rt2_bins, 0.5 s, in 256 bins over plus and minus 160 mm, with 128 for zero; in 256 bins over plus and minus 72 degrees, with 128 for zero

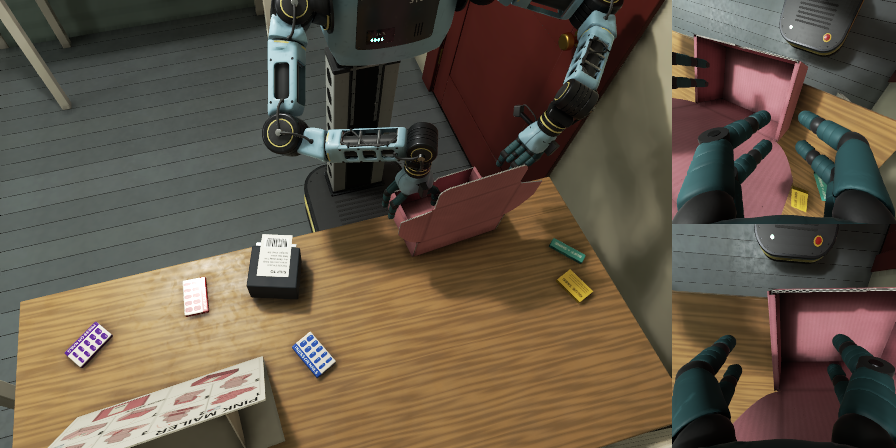R 434 -38 120, 4 0 -100, -8 100 0, 101, tips 19 -58 131, 19 59 131, -19 58 131, -19 -57 131. L 426 223 173, 1 -37 -93, -32 88 -36, 28, tips 19 22 131, 19 -22 131, -19 -21 131, -19 21 131. Base. Camera 1014 -391 1140, -48 13 -87, 26 97 0

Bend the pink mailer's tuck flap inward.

0 119 175 118 129 120 128 26 128 128 128 128 128 128 128 128 128 128 128 128 150 140 171 90 161 156 187 128 128 128 128 128 128 128 128 128 128 128 128 128 128 128
